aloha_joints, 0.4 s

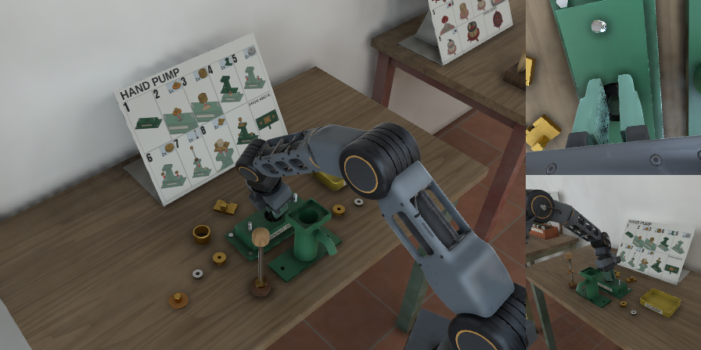R joints 19 49 80 -22 54 106, 554 -229 60, -11 -29 -95, -93 36 0, 13. Torso joints 484. Camera 161 577 1009, 34 -64 -69, -88 -47 0
[0.327, 0.863, 1.395, -0.392, 0.934, 1.858, 0.14, 0.484]

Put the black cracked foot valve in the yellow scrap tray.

[0.336, 0.849, 1.374, -0.383, 0.965, 1.833, 0.00, 0.484]
